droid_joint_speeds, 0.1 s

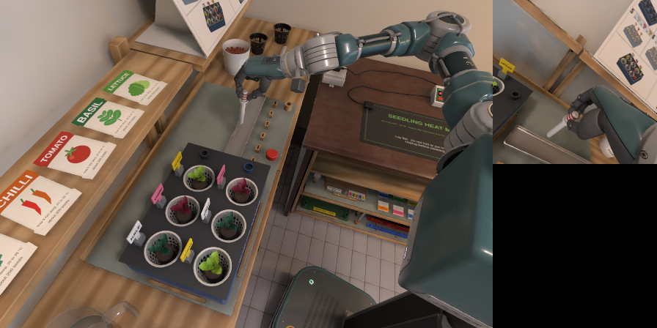R joints 87 73 -88 123 45 -49 56, 557 -208 230, 33 7 -94, 92 19 34, 8, tips 15 36 124, 24 59 125, 6 58 125, -10 43 56, -22 42 51. Torso joints 691. Base. Camera 277 320 731, 26 -53 -81, -87 -50 5

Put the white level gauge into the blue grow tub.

[-0.09, -0.71, 0.23, -0.07, -0.19, -0.58, 0.38, 1.00, 0.000, 0.000, 0.000, 0.000, 0.000, 0.000, 0.000, 0.000, 0.000, 0.000, 0.000, 0.000, 0.000, 0.000, 0.000, 0.010, 0.000, 0.000, 0.00]
